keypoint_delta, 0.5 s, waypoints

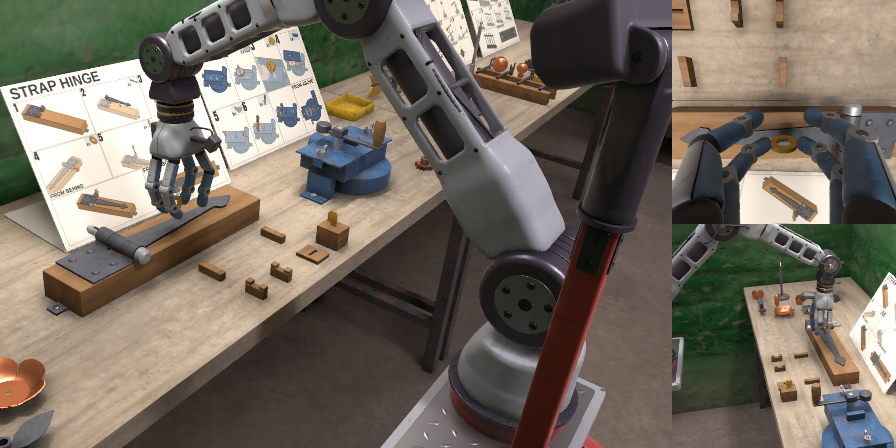R -204 578 1079, 8 99 -7, -52 -2 -85, 43, tips 19 -29 147, 18 30 147, -18 22 148, -18 -23 147. Base. Camera 695, 5 48 88, 99 -11 0

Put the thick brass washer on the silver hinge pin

R388504484492504492487495485i500499500m500490497r500510497 B500500500
